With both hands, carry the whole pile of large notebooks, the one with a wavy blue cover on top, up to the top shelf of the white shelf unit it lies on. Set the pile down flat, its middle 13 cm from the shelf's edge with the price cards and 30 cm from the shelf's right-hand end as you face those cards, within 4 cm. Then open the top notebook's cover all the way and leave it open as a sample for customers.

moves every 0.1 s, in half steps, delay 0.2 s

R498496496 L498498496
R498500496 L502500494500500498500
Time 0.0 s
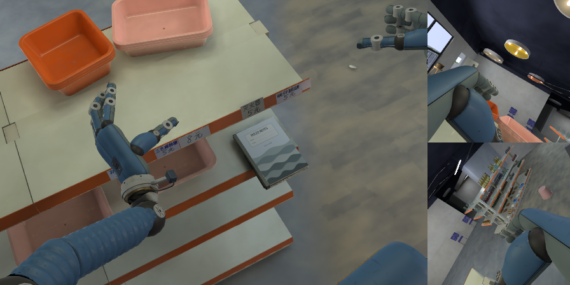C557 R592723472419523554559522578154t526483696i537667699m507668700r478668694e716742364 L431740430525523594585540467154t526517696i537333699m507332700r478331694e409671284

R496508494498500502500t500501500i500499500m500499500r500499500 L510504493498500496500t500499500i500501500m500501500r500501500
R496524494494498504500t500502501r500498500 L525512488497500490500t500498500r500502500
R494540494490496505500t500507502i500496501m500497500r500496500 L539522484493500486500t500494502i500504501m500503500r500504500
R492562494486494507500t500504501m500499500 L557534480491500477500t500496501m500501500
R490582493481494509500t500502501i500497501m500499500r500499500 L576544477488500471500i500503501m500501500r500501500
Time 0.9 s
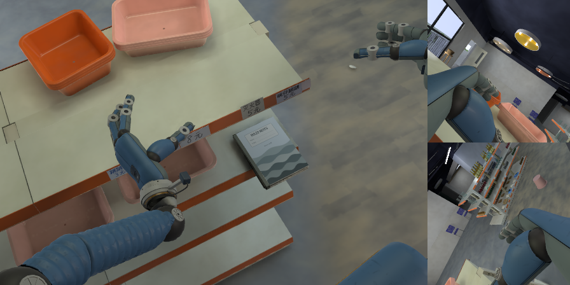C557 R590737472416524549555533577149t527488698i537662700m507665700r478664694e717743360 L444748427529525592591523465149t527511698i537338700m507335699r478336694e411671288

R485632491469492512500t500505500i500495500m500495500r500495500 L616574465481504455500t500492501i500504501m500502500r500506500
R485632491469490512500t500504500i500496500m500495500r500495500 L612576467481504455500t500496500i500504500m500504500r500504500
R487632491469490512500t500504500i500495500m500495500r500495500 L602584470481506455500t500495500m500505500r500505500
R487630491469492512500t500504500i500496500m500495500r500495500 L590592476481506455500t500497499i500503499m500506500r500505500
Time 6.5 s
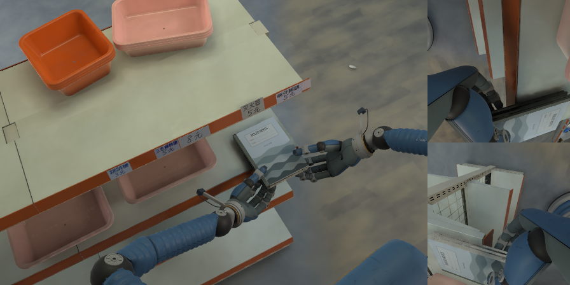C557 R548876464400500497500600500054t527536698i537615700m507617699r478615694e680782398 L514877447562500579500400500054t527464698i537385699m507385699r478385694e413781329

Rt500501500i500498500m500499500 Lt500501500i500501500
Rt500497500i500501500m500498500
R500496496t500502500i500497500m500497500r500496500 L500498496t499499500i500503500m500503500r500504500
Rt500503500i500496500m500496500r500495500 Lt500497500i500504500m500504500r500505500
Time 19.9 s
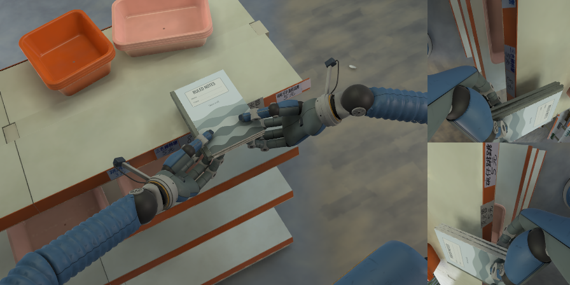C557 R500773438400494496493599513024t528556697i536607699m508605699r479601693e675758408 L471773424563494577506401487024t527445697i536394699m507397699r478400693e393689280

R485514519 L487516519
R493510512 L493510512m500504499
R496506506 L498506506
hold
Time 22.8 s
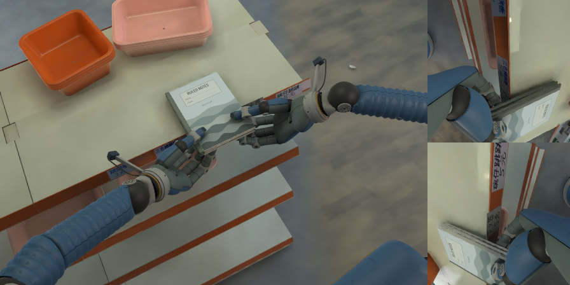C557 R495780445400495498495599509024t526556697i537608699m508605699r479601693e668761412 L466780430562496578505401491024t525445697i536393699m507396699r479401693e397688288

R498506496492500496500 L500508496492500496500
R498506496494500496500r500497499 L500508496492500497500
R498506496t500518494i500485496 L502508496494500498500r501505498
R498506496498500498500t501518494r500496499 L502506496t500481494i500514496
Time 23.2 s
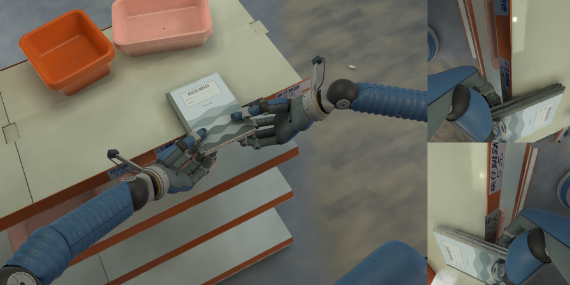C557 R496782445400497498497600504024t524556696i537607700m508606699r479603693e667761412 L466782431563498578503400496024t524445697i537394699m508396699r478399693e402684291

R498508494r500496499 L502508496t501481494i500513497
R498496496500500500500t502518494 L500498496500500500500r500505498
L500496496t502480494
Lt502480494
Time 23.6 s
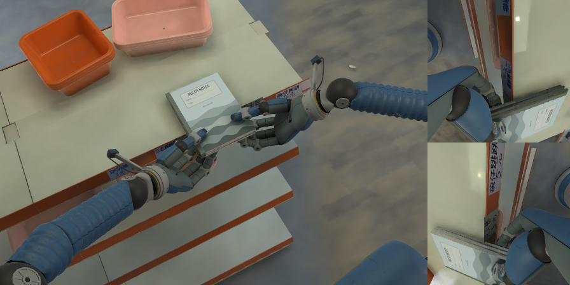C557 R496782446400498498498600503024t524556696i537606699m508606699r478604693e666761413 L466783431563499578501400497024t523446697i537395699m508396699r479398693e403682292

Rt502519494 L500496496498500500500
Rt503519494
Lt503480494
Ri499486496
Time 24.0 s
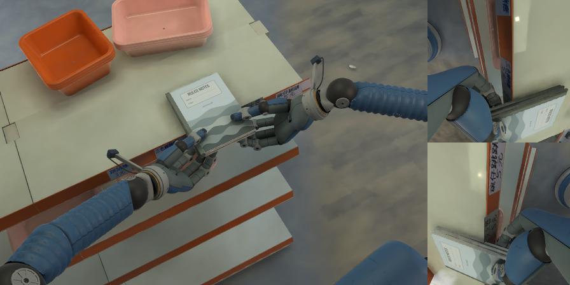C557 R495782446400498497498600503024t524556696i538606699m508606699r478604693e666761413 L466783431562499578502400497024t523446697i537395700m508396699r478398693e403683292

hold
Rt503519494
Lt503480494
Rt504519494 Lt504480494
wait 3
Rt504519494 Lt504480494
Rt505519494 Lt505480494
hold
hold
Lm499504499
Lt505480494
hold
R498496496498502498500t504513497i500490498m500497499r500497499 Lt504486496i499509497m500503499r500504499
Rt501504499i500497499m500499499r500499500 L502498496t501496499i500503499m500501500r500501500
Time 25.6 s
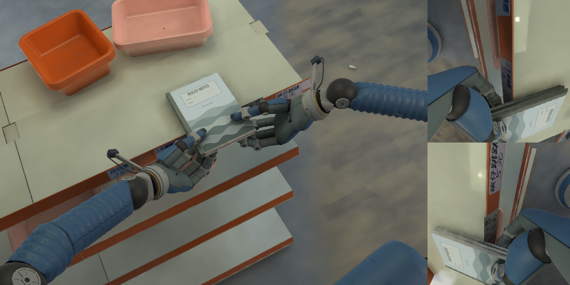C557 R495782445400498498498600503024t525556696i537606699m508606699r478603693e666761413 L466782431562499578502400497024t525446697i537395700m507396699r478398693e404682292

Rt500499500i500501500m500501500r500501500 Lt500501500i500499500m500499500r500499500
Rt500498500i500502500m500502500r500502500 Lt500502500i500498500m500498500r500498500
R498496496498500500500t500497500i500503500m500503500r500504500 Lt500503500i500497500m500496500r500497500
Rt500495500i500504500m500505500r500505500 Lt500505500i500496500m501495500r500495500
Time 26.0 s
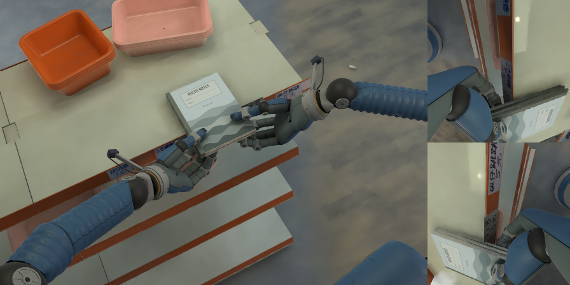C557 R496782446400499498499600503027t525554697i537608700m508607699r478605694e666761413 L466783431563499578502400497027t524447697i537394700m507395700r478397693e404682292

Rt501487501i500507500m500507500r500507500 Lt501514500i500492500m500493500r500492500
R500498496t501487501i500505500m500504500r500505500 Lt502512501i500496500m500497500
Rt501490501i500501500m499500500 Li500499500
Ri500497500
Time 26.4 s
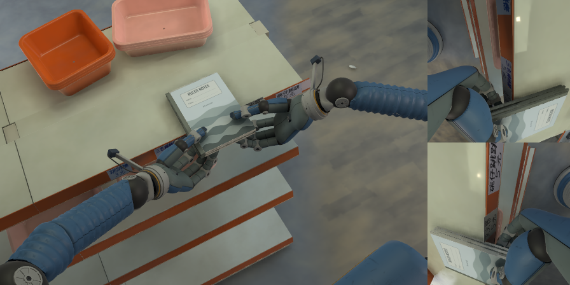C557 R495782445400499498499600502042t525546697i537614700m508613699r478611694e666761413 L467783431563499578501400498043t525456697i537387700m507388700r478390693e404682292

R500498494t501497500i500498500m500499500r500501500 Lt500502500m500499500r500499500
R505498486i500499500 L503498488m500499500
R510498473t501496500i500502500m500502500r500503500 L510498475498500500500t500503500i500498500m500497500r500497500
R519498453498500498500r500502500 L521498453
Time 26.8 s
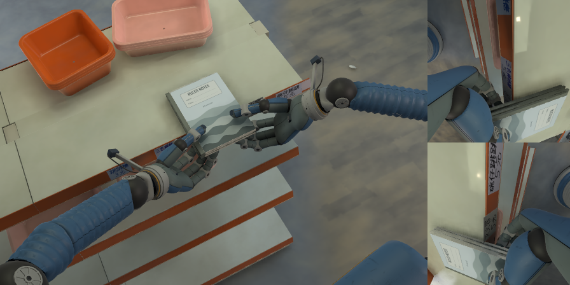C557 R495782445400499498499600502048t526538698i537612700m507612699r478613694e666761413 L467783431563499578501400498048t526462698i537388700m507388700r478387693e404682293

R528498432t500495500i500504500m500505500r500504500 L530498434t501505500i500495500m500496500r500495500
R538498412 L541498414498500498500
R540498402498500498500t500496500i500504500m500505500r500504500 L544498407t500504500i500496500m500496500r500496500
R538490408496498498500t500497500i500504500r500504500e531494480 L542490410496500496500t500504500i500497500m500496500r500497500
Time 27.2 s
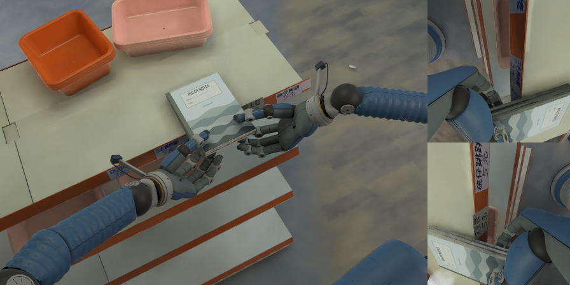C557 R499783438400499499499600501056t527534698i537615700m507616699r478617694e669760411 L470783424562500578502400499056t526466698i537384700m507384700r478383693e403681289

R531478422t500496500i500505500m500504500r500504500e521496485 L537480424t500504500i500496500m500496500r500496500
R521464447t500496500i500504500m500504500r500504500 L525464448t500505500i500496500m500496500r500496500
R510452471t500495500i500504500m500504500r500504500 L516454471t500504500i500496500m500496500r500496500
R500448494t500495500i500504500m500504500r500504500 L504450496t500505500i500496500m500496500r500496500
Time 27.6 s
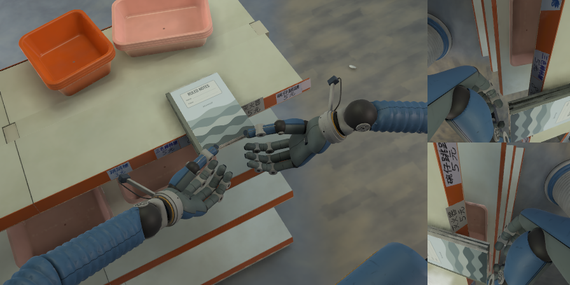C557 R505781424400500499500600500065t526530698i537621700m507621699r478621694e677758407 L477781410561500579500400500065t526470698i537380700m507379700r478379693e397684279

R491450513t500496500i500504500m500504500r500504500 L495452516i500496500m500496500r500496500
R482462531t500495500i500504500m500504500r500505500 L484464533t500505500i500495500m500495500r500495500
R477474543i500504500m500504500 L477474545
R473482550500500500500t500495500i500505500m500505500r500505500 L473484552t500505500i500495500m500495500r500495500
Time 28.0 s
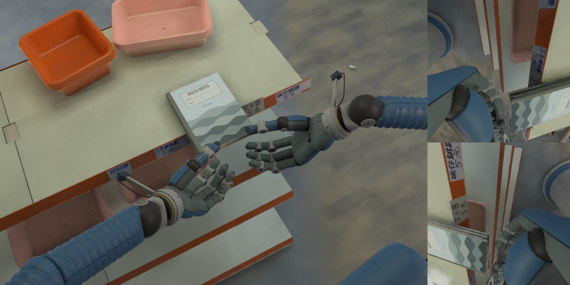C557 R506774423400501498501600499075t526525698i537625700m507626699r478626694e678755407 L478774409562500578500400501075t526475698i537375700m507374700r478374693e403675275

R471488554 L470486556
R470488556t501495500i500506500m500505500r500505500 L468488556t500505500i500494500m500495500r500495500
R470488556i500505500e454508525 L468488556
R470488556t500494500i500508500m500505500r500505500e456514523 L468488556t501506500i500493500m500495500r500495500
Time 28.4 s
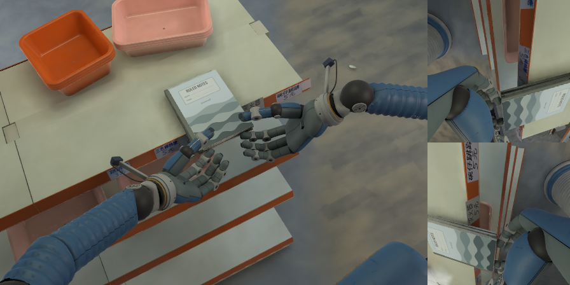C557 R501771432400501498501600499085t526520698i537630700m507631699r478631694e672754410 L473771418563501578499400501085t526480698i537369700m507369700r478369693e411669281

R470488556t500496500 L471488554
R473490552t500495500i500507500m500504500r500505500 L473488552t500505500i500493500m500496500r500495500
R475490547t500496500i500506499m500504500r500504500 L475492545t500504500i500495500m501496500
R482492535 L480492535i500496500
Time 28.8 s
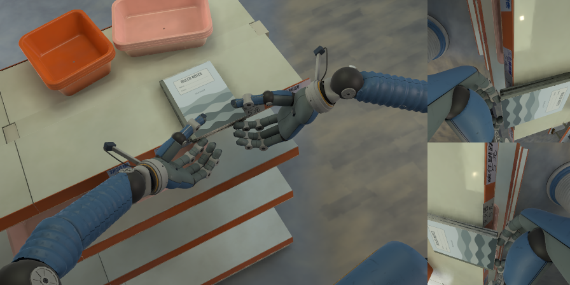C557 R497770442400501497501600499097t526514698i537638700m507636699r478637694e666755414 L468770428563501578499400501097t527486698i537362700m507364700r478363693e416667288

R487492523i501503500 L487494521
Ri501501500 L493494510i500499500
Li500501500
Ri501499500
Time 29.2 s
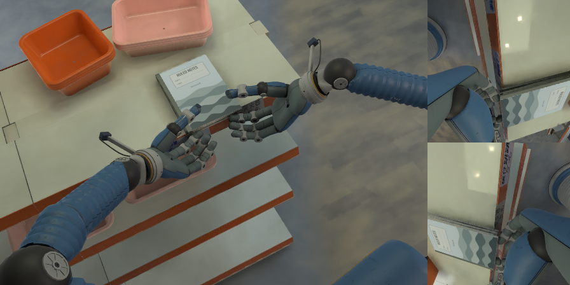C557 R494769448400501498501600499104t526511698i537643699m507639699r478640694e661755416 L465769434563501578500400501104t526489698i537357700m507361700r478361693e419667293

Ri501498501 L498496496i501502500
Ri501497501 Li501503500
Ri500496501
Li500503500
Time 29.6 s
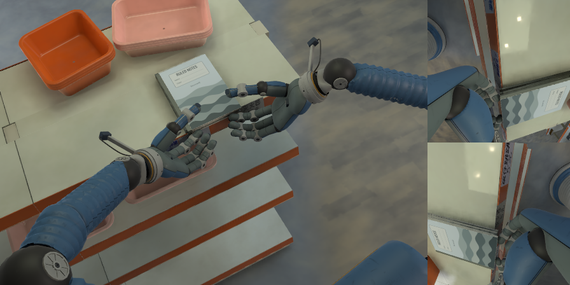C557 R493769448400501498501600499105t526511698i537643700m507639699r478640694e661755416 L465769434562501578500400501104t526489698i537358700m507361700r478361693e419667293

Ri500497500 Li500503500
Rt500499500i500499500m500501500r500501500 Lt500501500r500498500
R500494494 L501494492
R504490492502500498500 L501488490
R511480489502500496500t500498500i500502499m500502500r500502500 L499476484500500502500t500502500i500499500m500497500r500498500
R519468487503498490500t500499500m500501500r500501500 L498462476498500504500t500501500i500500501m500499500r500500501
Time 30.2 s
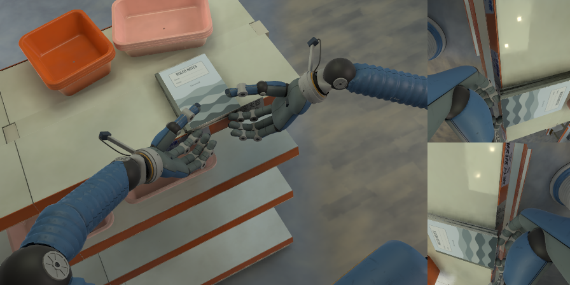C557 R493769449400501498501600499103t526510698i537639700m507640699r478640694e661755416 L465769434562501578500400501104t526490698i537360699m507361700r478359693e419667293

R527456490501498484500t500495500i500505500m500504500r500505500 L492442471496500506500t500505500i500494500m500495500r500496500
R532444498502498474500t501500500i500501500m501500500r501500500 L488422471494500508500t500501500i500499500m499500500r500500501
R533438512502500466500t500494500i500506500m500506500r500506500 L477408479492500507500t500506500i500493500m500494500r500494500
R528438526503500458500t500499500i499500500m500501500r501500500 L469398490489500509500t500501500i500499500m500499500r500499500
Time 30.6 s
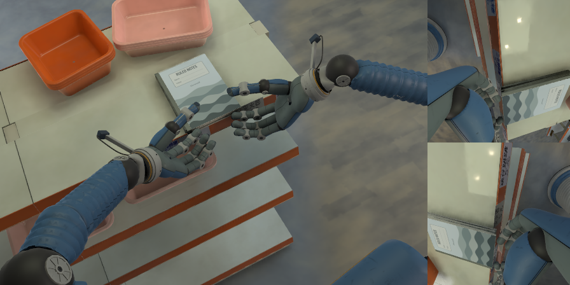C557 R496766447400505498505600500107t526509698i537642699m507642699r478642694e662752416 L465765432562502578501400502107t526491698i537359700m507359700r478358694e423662290

R513446545501500452500t500492500i500507500m500507500r500507500 L462402502489500509500t500507500i500493500m500493500r500493499
R494458562501500452500t500499500i500500501m500500501r500501500e369420538 L457412513489500509500t500501500i500499500m500499500r500499500
R471470578501502452500t500492500i500507500m500507500r500508500e345426536 L454430523492500507500t500508500i500493500m500493500r500493500
R450484593503502454500t500499500i500501500m500501500r500501500 L452446533496500506500t500502500i500499500m500499500r500499500
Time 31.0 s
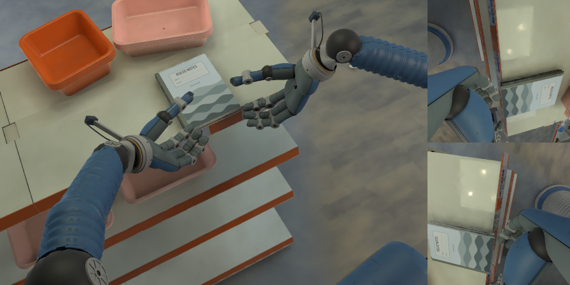C557 R502758451403526497526597501115t526504698i537645700m507645699r478646694e655740419 L461750429562510578506400508115t526496698i537355700m507355700r478354694e440650286

R438490598503504458500t500492500i500508500m500508500r500508500 L452456537498500506500t500508500i500493500m500492500r500492500
R434496598505504460500t500498500i500502500m500501500r500501500 L452460537498500504500t500501500i500498500m500498500r500498500
R441500584504504466500t500493500i500507500m500508500r500507500 L452462535498500504500t500507500i500492500m500492500r500492500
R452502567506504474500t500498500i500501500m500502500r500501500 L456460535498500504500t500502500i500498500m500498500r500498500
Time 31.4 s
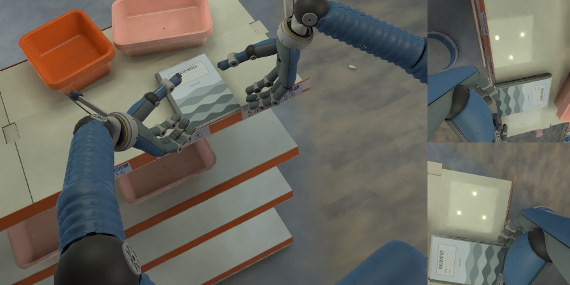C557 R497756466414551496551586501126t526499698i537651700m507651700r478652694e629727424 L453741434562517577510401513127t526502698i537349700m507349700r478349694e450648290

R463506546507506484500t500493500i500507500m500508500r500507500 L456460535498500504500t500507500i500493500m500493500r500493500
R474510530506506492500t500497500i500502500m500502500r500502500 L458462537498500504500t500503500i500498500m500498500r500498500
R481514519t501494499i500501501m500507500r500508500 L459462540498500504500t501506499i500495500m500493500r500493500
R483516513t501499500i500502500m500502500r500502500 L457464541498498504500t501501500m500497500r500498500
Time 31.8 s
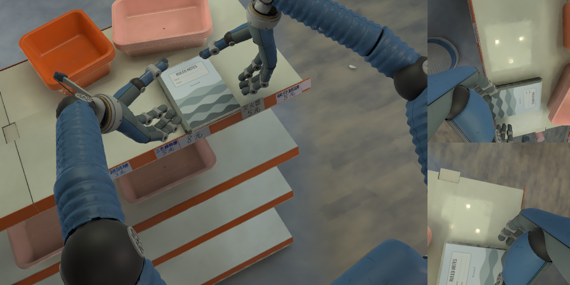C557 R488758478424565495565576501139t526492698i537657700m507657700r478657694e604719422 L445735441562520576512402516140t526508698i537342700m507343700r478342694e451650296

R483516511t501495499i500504500m500507500r500507500 L457464541498498504500t501505499i500495499m500493500r500494500
R481514509t500500501i500505499m500501500r500500499 L457466539498498504500t500501500i500499500m500499500r500499500
R484512507t500496499i500505499m500505500r500505500 L462468534500498504500t500504499i500496499m500495500r500495500
R488508505 L466474526500498504500t500503499
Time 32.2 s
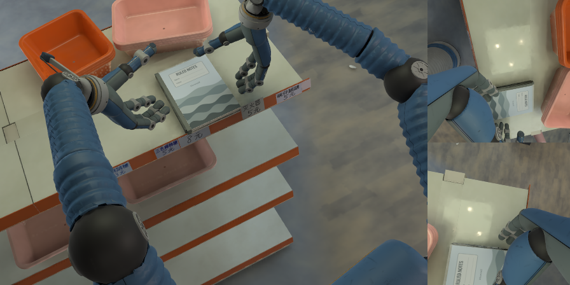C557 R485760482425566498566575502149t527487698i537662700m507662700r478663694e599719421 L438730447561524575514403520151t527513698i537337700m507337700r478337694e451654303

R492504501i500503499r500504500 L479480517
L489486509
R500498496 L498490502
hold
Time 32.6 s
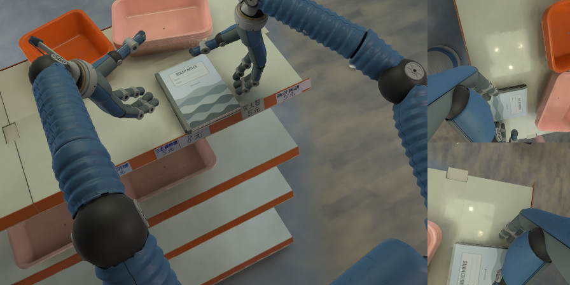C557 R482763484425566498566575502154t527483697i537665699m507667700r478668694e597720421 L431726453560527575517404522154t527517697i537335699m507332700r478332694e450658309

hold
hold
hold
hold
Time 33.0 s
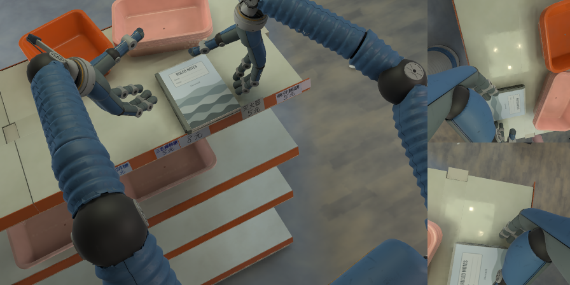C557 R482763484424566498566576502154t527483696i537667699m507667700r478668694e596720421 L431725454560526575516404521154t527517696i537335699m507332700r478332694e449658309

hold
L502496496
hold
hold
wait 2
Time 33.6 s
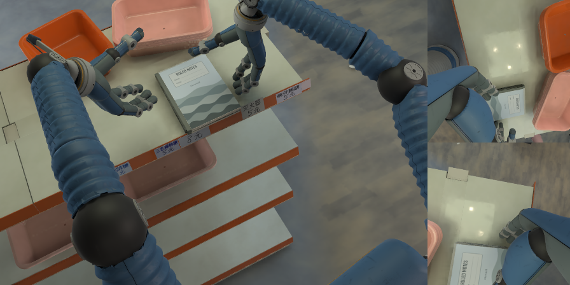C557 R482763484424566498566576502154t527483696i537667699m507667700r478668694e596720421 L431725454560526576516404521154t527517696i537335699m507332700r478332694e449658309

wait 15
R498498494
R494498494
R489500491
R487500489 L502498496
R487498489
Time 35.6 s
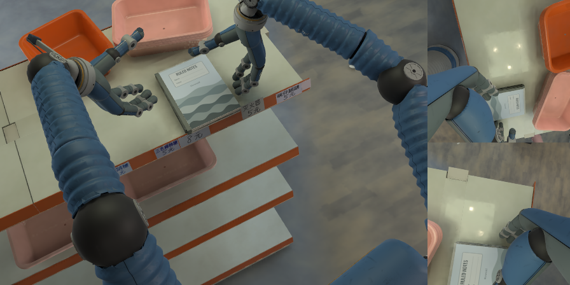C557 R482763484424566498565576502154t527483696i537667699m507667700r478668694e596720421 L431725454560526576516404521154t527517696i537335699m507332700r478332694e449658309

R489496489
R493492492 L504496498
R495488492
R495482492
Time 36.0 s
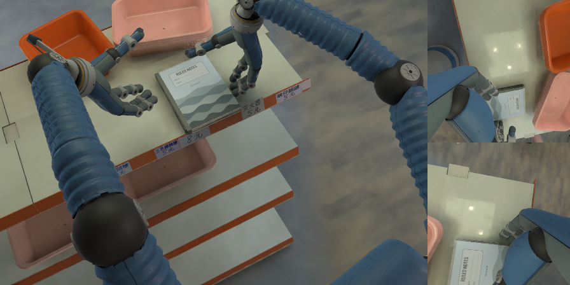C557 R479763483425566498566575502154t527483696i537667699m507667700r478668694e594720421 L431725454560526576516404521154t527517696i537335699m507332700r478332694e449658309

R497478492
R498470494498500504500
R500464494495500510500
R506456498491500519500r500498500
